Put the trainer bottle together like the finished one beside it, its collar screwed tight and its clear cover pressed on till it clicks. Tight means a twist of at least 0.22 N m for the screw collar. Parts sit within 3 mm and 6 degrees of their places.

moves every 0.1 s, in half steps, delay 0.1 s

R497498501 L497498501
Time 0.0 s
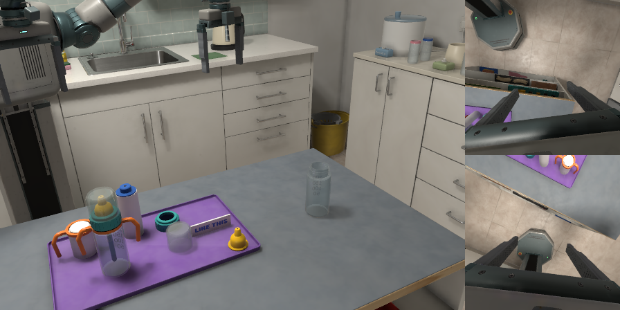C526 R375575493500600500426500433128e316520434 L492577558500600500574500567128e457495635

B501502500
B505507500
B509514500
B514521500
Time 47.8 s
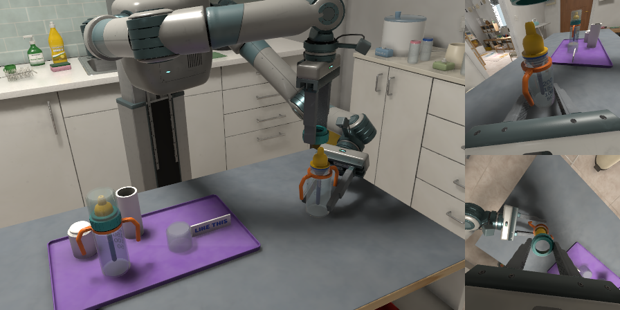C526 R547595455500600501449500414057e462535459 L547637452444541428421500562057e563617583

R504564500
R499540502
R499518502500498500500
hold
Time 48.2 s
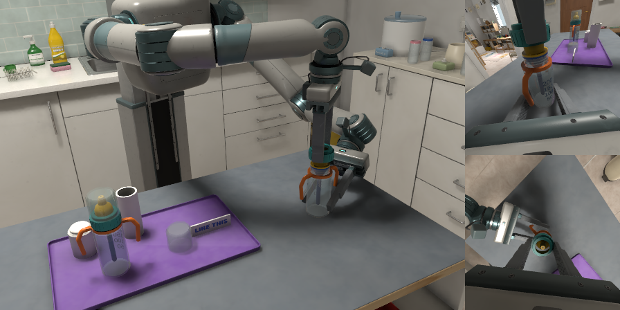C526 R550606455501600500459500409057e464541459 L547637452444541428421500562057e564617583

hold
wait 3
R496498500
hold
hold
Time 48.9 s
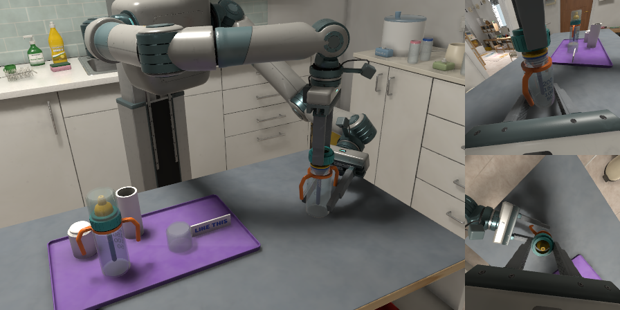C526 R550607455500600500459500409057e464542459 L547637452444541428421500562057e564617583

R495498502
hold
hold
hold
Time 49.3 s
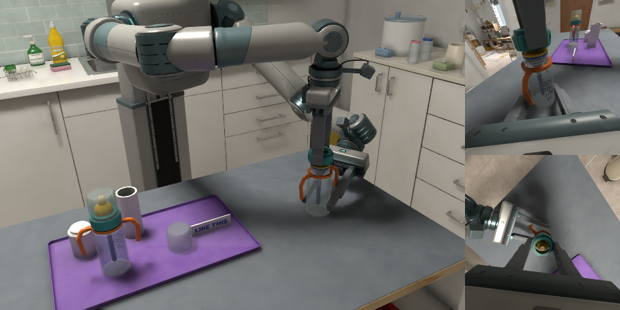C526 R549607455500600500459500409057e464542459 L547637452444541428421500562057e564617583

R499506502
R499514502
R499520502
R497522501
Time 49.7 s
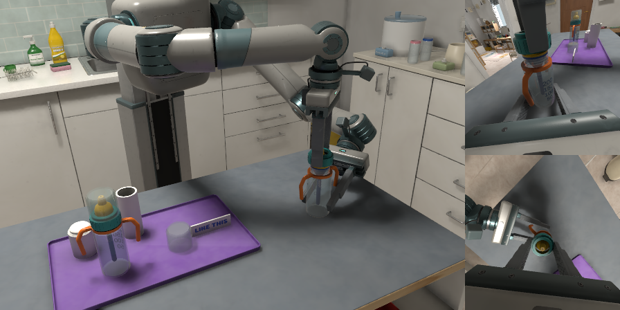C526 R549608455500600500459500409057e464542459 L547637452444541428421500562057e564617583

R497522501
R497520501
hold
hold
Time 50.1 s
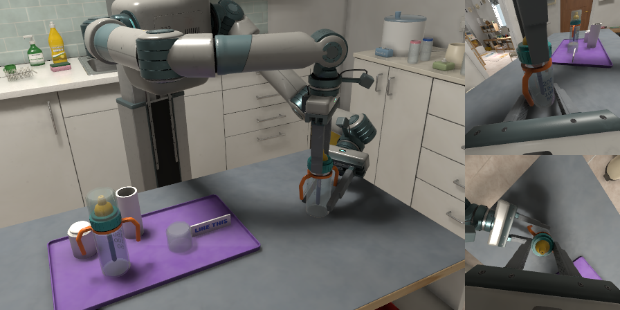C526 R549612455500600500459500409057e464544459 L547637452444541428421500562057e564617583

hold
R499502502500524500500
R497502501500552500500
R497502501500588500500
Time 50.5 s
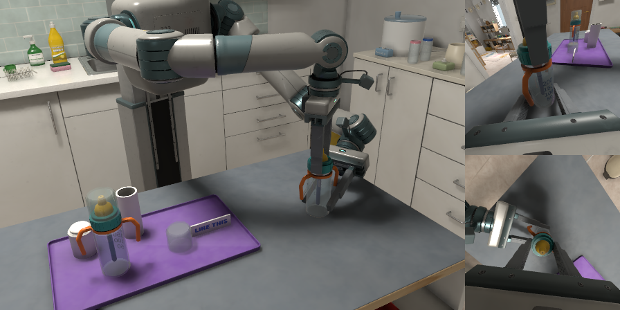C526 R549612455500600500454500411057e464545459 L547637452444540428421500562057e563617583

R497502501500614500500
R497502501500630500500
R497502501500638500500
R497502501500640500500
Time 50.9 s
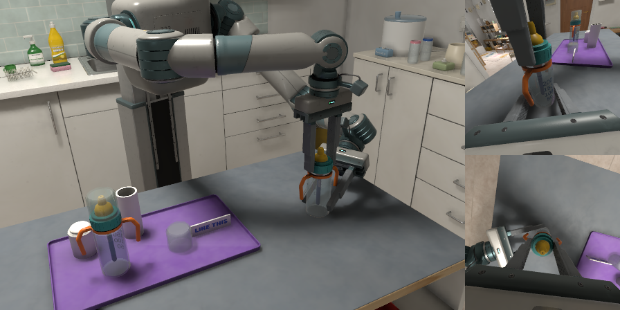C526 R549612455500600500411500455057e464545459 L547637452444540428421500562057e563617583

R497502501500640500500
R497502501500640500500
R497502501500640500500
R497502501500642500500e507498504
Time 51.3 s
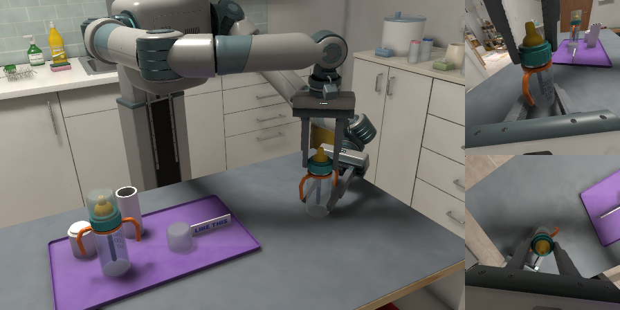C526 R549612455500600500405500532057e464544459 L547637452444540428421500562057e563617583

R497502501500642500500
R496502503500642500500
R496502503500640500500
R496502503500640500500
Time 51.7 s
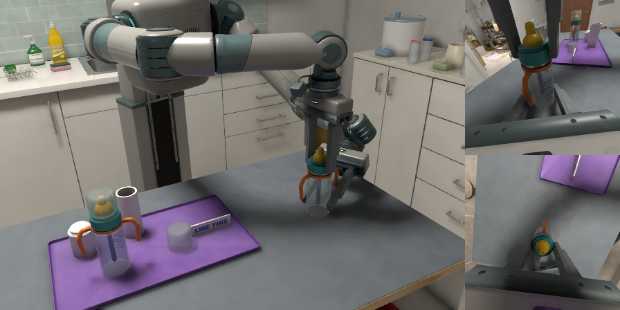C526 R549613455501600500457500590057e464544459 L547637452444540428421500562057e563617583

R496502503502640501500
R496502503502640501500
R496502503502642501500
R496502503502642501500
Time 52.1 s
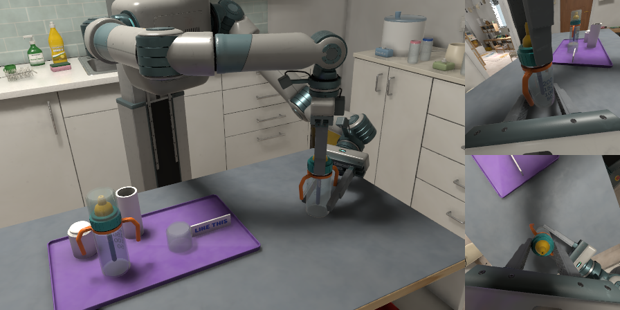C526 R549613455501600500533500594057e463543459 L547637452444540428421500562057e563617583

R496502503502642501500
R496502503502640501500
R496502503500640500500
R496502503500640500500e509494505
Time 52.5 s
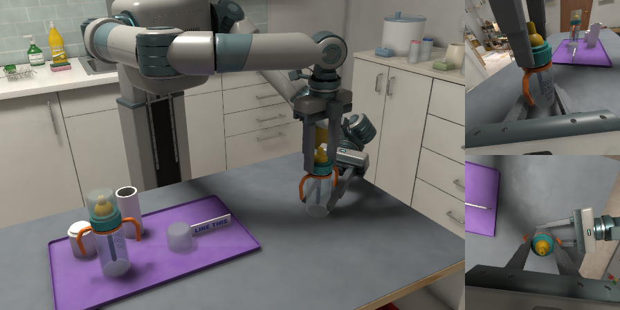C526 R549613455500600500591500542057e464543459 L547637452444541428421500562057e563617583

R496502503500640500500
R498502504502640501500
R498502504502642501500
R498502504500642500500
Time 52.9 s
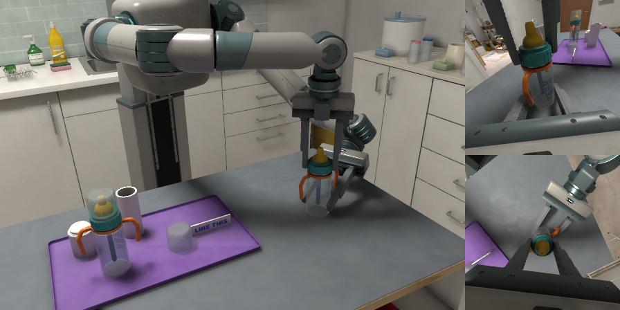C526 R549613455500600500594500465057e464541459 L547637452444540428421500562057e564617583

R498502504500638500500
R496502503500620500500
R496502503500598500500
R497500501500562500500
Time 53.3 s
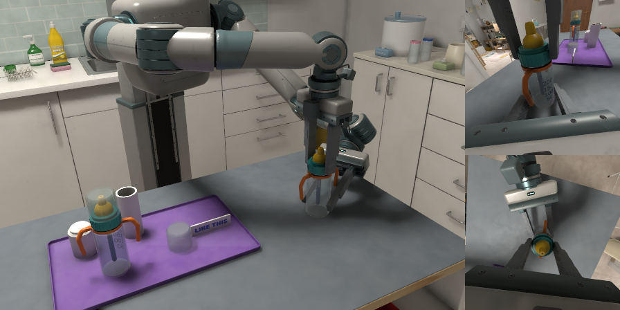C526 R549613455500600500546500411057e464541459 L547637452444540428421500562057e564617583

R499500502500532500513
hold
hold
R496498503500502500500
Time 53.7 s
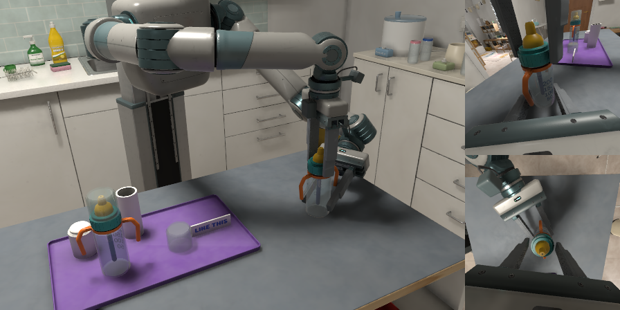C526 R549613455500600500527500404070e464540459 L547637452444540428421500562057e564617583

R496498503500498500500
R496498503500476500500
R497498501500448500500
R497498501500414500500
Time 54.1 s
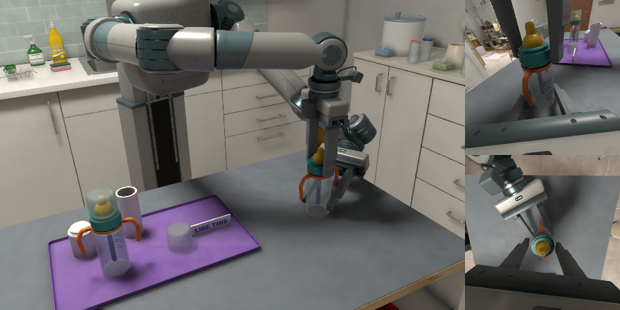C526 R549613455500600500533500406070e464540459 L547637452444540428421500562057e564617583

R497498501500386500500
R499498502501370498500
R499498502501362498500
R499498502499360497500
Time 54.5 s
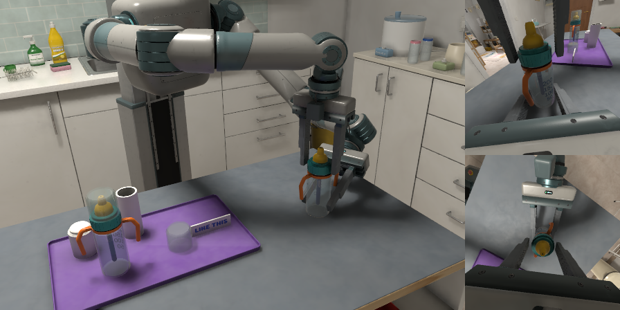C526 R549613455500600500582500443070e464541459 L547637452444540428421500562057e564617583

R497498501498360499500
R497498501498360499500
R499498502500360500500
R499498502500358500500
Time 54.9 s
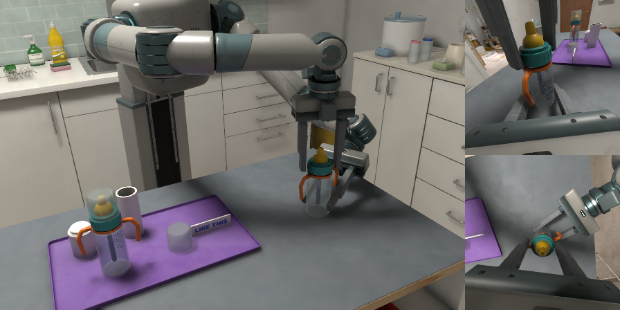C526 R549613455500600500598500519070e463542459 L547637452444540428421500562057e564617583

R499498502500358500500
R497498501498358499500
R496498503498360499500
R496498503500360500500
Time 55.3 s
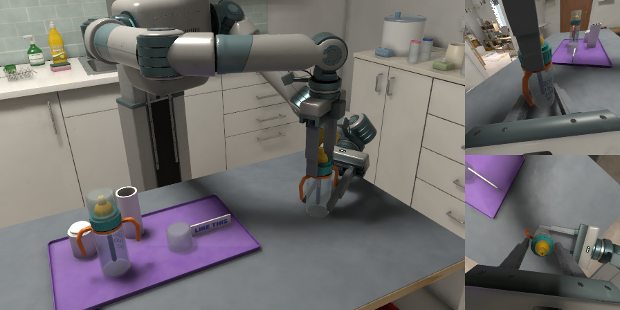C526 R549613455500600500554500584070e464543459 L547637452444540428421500562057e564617583

R499498502500360500500
R499498502500360500500
R499498502501358498500
R497496501500358500500
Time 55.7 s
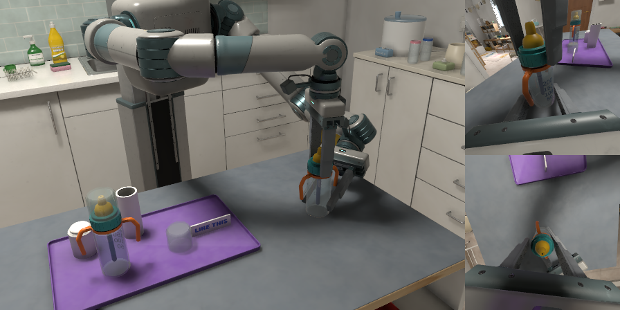C526 R549613455500600500477500597070e464544459 L547637452444540428421500562057e564617583

R497498501500358500497
R497498501500360500497
R499498502500364500500
R497498501500380500500
